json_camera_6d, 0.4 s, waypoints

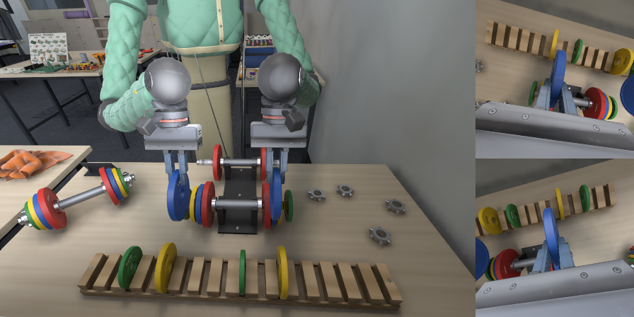R -135 47 495, 1 96 29, -100 -1 6, 15. L 84 42 486, 1 96 28, -100 -1 6, 15. Base. Camera 1365, -3 -80 -59
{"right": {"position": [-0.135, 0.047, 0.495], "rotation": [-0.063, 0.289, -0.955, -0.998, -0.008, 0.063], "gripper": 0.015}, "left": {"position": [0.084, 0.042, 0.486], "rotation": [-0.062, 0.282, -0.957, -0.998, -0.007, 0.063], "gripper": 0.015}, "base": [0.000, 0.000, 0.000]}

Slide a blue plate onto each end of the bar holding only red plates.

{"right": {"position": [-0.159, -0.025, 0.609], "rotation": [-0.063, 0.277, -0.959, -0.998, -0.006, 0.063], "gripper": 0.000}, "left": {"position": [0.151, -0.039, 0.587], "rotation": [-0.062, 0.279, -0.958, -0.998, -0.006, 0.063], "gripper": 0.000}, "base": [0.000, 0.000, 0.000]}
